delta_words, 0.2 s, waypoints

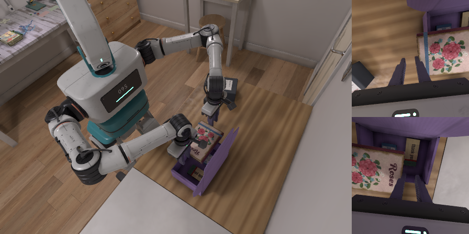R -45 839 387, -1 100 0, -61 -1 -79, 29. L 94 839 569, 0 100 2, -61 2 -79, 29. Base. Camera 1728, -8 81 59, 100 10 0

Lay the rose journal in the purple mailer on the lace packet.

R right 3 near 46 tipaway 0 open 1 L left 1 up 1 near 53 tipnear 1 open 1 B500500500
